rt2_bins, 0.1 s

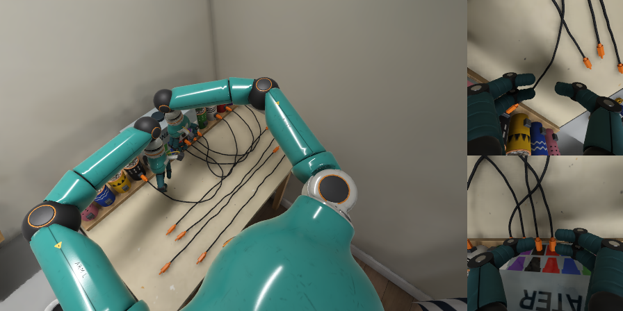R 598 -137 107, 1 -14 -99, -13 98 -14, 26, tips 0 -22 130, 12 21 130, -12 21 131. L 503 22 102, -13 12 -98, -83 53 18, 26, tips 0 22 129, 12 -21 131, -12 -21 131. Base. Camera 49 84 786, 46 -38 -81, -65 -76 -2

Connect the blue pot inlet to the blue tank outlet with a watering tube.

0 127 122 128 130 127 122 203 128 128 128 128 128 128 128 128 128 127 129 128 128 128 131 203 128 128 128 128 128 128 128 128 128 128 128 128
